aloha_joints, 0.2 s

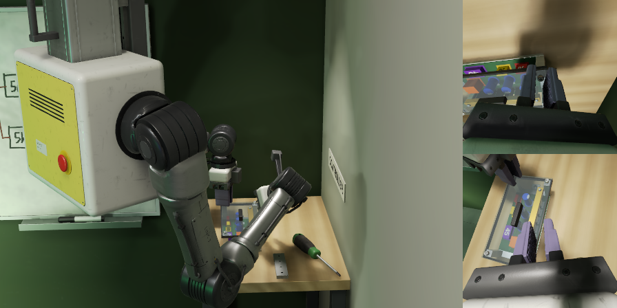R joints 13 -7 -16 99 42 -80 128, 491 43 112, 23 79 -57, 96 -28 1, 15. L joints 32 33 -44 101 45 -101 -10, 480 212 67, 0 0 -100, 81 59 0, 15. Torso joints 455. Base. Camera -624 -1296 884, 56 75 -34, 80 -61 -2
[0.550, 0.576, -0.764, 1.768, 0.792, -1.764, -0.182, 0.16, 0.225, -0.120, -0.281, 1.732, 0.731, -1.390, 2.231, 0.16, 0.455, 0.000, 0.000, 0.000]

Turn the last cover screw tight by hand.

[0.490, 0.514, -0.656, 1.768, 0.711, -1.826, 0.253, 0.16, 0.225, -0.120, -0.281, 1.732, 0.732, -1.390, 2.230, 0.16, 0.455, 0.000, 0.000, 0.000]
